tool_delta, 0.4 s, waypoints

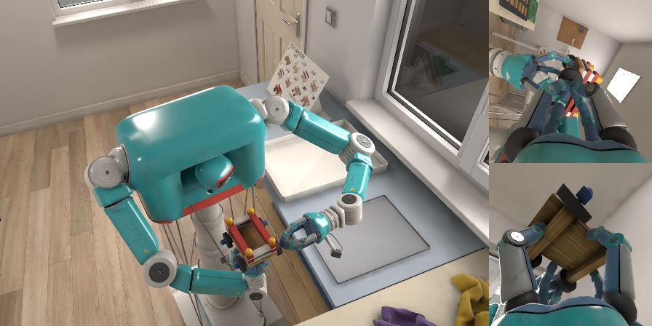R -36 840 586, -1 -100 0, 45 -1 -89, 93, tips 0 -53 123, 39 0 124, 0 53 123, -41 0 124. L 54 836 587, -88 0 -48, 44 -40 -80, 0, tips 0 6 123, 7 0 124, 0 -7 123, -7 0 124. Base. Camera 1203, -4 68 73, 100 6 0

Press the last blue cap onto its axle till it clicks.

R494497501500499503485t500541489i449500466m510444480r542500482 L496500475501500499571t500546505i547500504m500452504r453500504 B500500500
